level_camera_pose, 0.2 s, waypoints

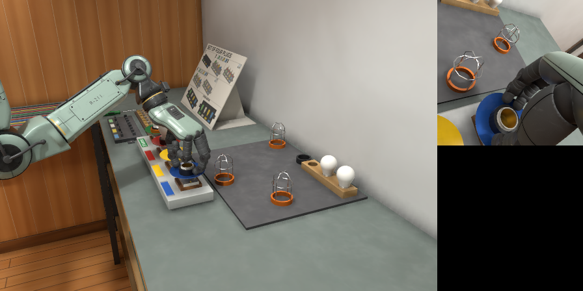R -92 422 868, -1 100 0, 88 0 -48, 47, tips 19 23 149, 31 89 150, 8 89 150, -13 49 75. Base. Camera 512, -1 39 92, 100 3 0
R477606467499600500588500452047t500500500i500500500m500500500r500500500 B500500500

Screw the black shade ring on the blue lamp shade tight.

R477606467500600500598500481048t500499500r500501501
